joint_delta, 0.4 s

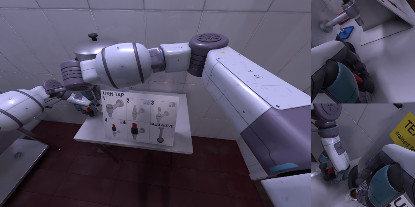R joints 115 6 -96 101 51 -77 86, 652 276 212, 3 3 -100, 96 28 4, 9, tips 20 43 153, 35 73 155, 9 71 153. L joints 78 59 -61 80 109 -71 -75, 712 394 36, 0 0 -100, -11 99 0, 32, tips 21 -32 153, 34 -84 154, 9 -84 154. Torso joints 468. Base. Camera 201 -10 628, 67 -8 -74, -12 -99 0

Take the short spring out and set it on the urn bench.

R497460497513493469545491t502507498i498493498m500499500 L500499500499500499500485t503479494i498511497m499509496 B500500500
